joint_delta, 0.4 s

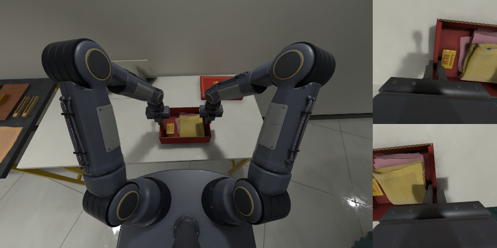R joints -7 46 4 104 -38 39 40, 452 -119 97, 0 0 -100, 4 -100 0, 9. L joints -17 45 -12 107 -22 33 29, 443 141 96, 0 0 -100, 3 -100 0, 9. Torso joints 562. Base. Head 0 60. Camera 40 2 779, 50 0 -87, 0 -100 0

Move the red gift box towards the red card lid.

R502500501500501501497498 L497501499499500501503498 B509433493 E500500
